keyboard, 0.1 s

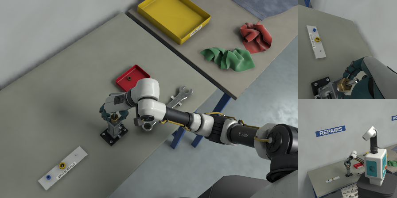R -19 1005 488, 1 100 1, -100 1 7, 34, tips 14 23 124, 24 72 125, 6 71 125, -10 41 63, -22 40 57. Base. Camera 1157, 10 86 50, 99 -11 0

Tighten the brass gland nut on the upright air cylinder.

> q11
